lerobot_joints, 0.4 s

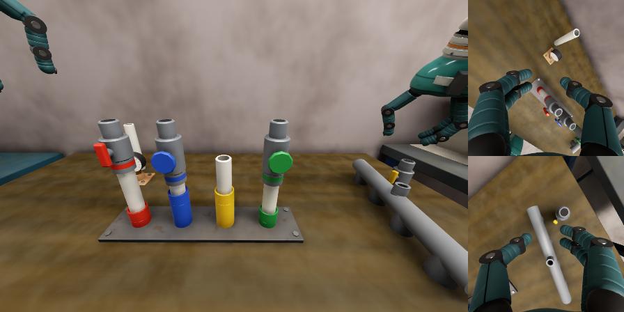R joints 82 83 -71 101 -100 72 -18, 538 -384 163, 30 -10 -95, -51 -86 -7, 44, tips 0 -31 145, 12 30 146, -12 30 147. L joints 72 92 -40 126 -94 83 15, 456 312 280, 43 0 -90, 69 -64 32, 45, tips 0 32 146, 12 -30 147, -12 -30 146. Torso joints 464. Base. Head 0 25. Camera 199 0 264, 91 0 -42, 0 -100 0
{"right_j1.pos": 81.8, "right_j2.pos": 83.1, "right_j3.pos": -70.7, "right_j4.pos": 100.9, "right_j5.pos": -100.5, "right_j6.pos": 71.7, "right_j7.pos": -18.2, "right_grip.pos": 35, "right_thumb_x.pos": 0.0, "right_thumb_y.pos": -31.3, "right_thumb_z.pos": 145.3, "right_index_x.pos": 11.5, "right_index_y.pos": 29.9, "right_index_z.pos": 146.5, "right_middle_x.pos": -11.5, "right_middle_y.pos": 30.1, "right_middle_z.pos": 146.7, "left_j1.pos": 72.2, "left_j2.pos": 92.2, "left_j3.pos": -39.8, "left_j4.pos": 125.5, "left_j5.pos": -94.3, "left_j6.pos": 83.1, "left_j7.pos": 14.6, "left_grip.pos": 36, "left_thumb_x.pos": 0.0, "left_thumb_y.pos": 31.7, "left_thumb_z.pos": 145.8, "left_index_x.pos": 11.5, "left_index_y.pos": -30.0, "left_index_z.pos": 146.9, "left_middle_x.pos": -11.5, "left_middle_y.pos": -30.3, "left_middle_z.pos": 146.3, "t1.pos": 463.8, "forward.pos": 0.0, "left.pos": 0.0, "turn_left.pos": 0.0, "pan.pos": 0.1, "tilt.pos": 25.1}

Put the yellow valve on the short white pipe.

{"right_j1.pos": 77.8, "right_j2.pos": 84.9, "right_j3.pos": -75.1, "right_j4.pos": 97.6, "right_j5.pos": -108.4, "right_j6.pos": 60.9, "right_j7.pos": -26.7, "right_grip.pos": 35, "right_thumb_x.pos": 0.0, "right_thumb_y.pos": -30.9, "right_thumb_z.pos": 145.4, "right_index_x.pos": 11.5, "right_index_y.pos": 30.2, "right_index_z.pos": 146.5, "right_middle_x.pos": -11.5, "right_middle_y.pos": 29.9, "right_middle_z.pos": 146.9, "left_j1.pos": 72.2, "left_j2.pos": 92.3, "left_j3.pos": -39.8, "left_j4.pos": 125.5, "left_j5.pos": -94.3, "left_j6.pos": 83.1, "left_j7.pos": 14.5, "left_grip.pos": 36, "left_thumb_x.pos": 0.0, "left_thumb_y.pos": 32.0, "left_thumb_z.pos": 145.9, "left_index_x.pos": 11.5, "left_index_y.pos": -30.4, "left_index_z.pos": 146.9, "left_middle_x.pos": -11.5, "left_middle_y.pos": -30.3, "left_middle_z.pos": 146.7, "t1.pos": 463.7, "forward.pos": -0.2, "left.pos": 0.1, "turn_left.pos": 0.0, "pan.pos": 0.1, "tilt.pos": 25.0}
